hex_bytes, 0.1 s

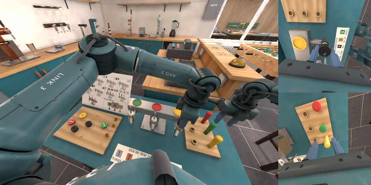R 412 405 254, 0 100 0, 96 0 -29, 46. L 187 356 226, -1 100 -1, -46 -1 -89, 36. Base. Head 11 40. Camera 591, 0 64 77, 100 0 0

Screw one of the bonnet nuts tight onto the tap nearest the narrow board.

8008008008008008009607FF80084C800800800FFF800800800800800
